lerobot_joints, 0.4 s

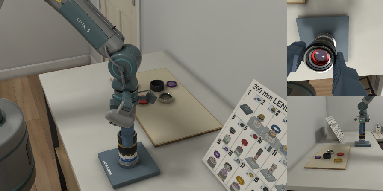R joints 37 27 110 -5 43 166, 430 -317 122, -3 -5 -100, -33 -94 5, 56. Torso joints 163. Base. Camera 172 -1038 757, 33 78 -53, 92 -40 0
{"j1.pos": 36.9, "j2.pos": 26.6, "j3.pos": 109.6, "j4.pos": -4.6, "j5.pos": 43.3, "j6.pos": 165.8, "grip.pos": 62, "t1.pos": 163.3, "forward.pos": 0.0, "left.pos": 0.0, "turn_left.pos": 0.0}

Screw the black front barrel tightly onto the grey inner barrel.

{"j1.pos": 36.9, "j2.pos": 26.7, "j3.pos": 109.4, "j4.pos": -4.5, "j5.pos": 43.5, "j6.pos": 165.6, "grip.pos": 79, "t1.pos": 163.3, "forward.pos": 0.2, "left.pos": -0.1, "turn_left.pos": 0.0}
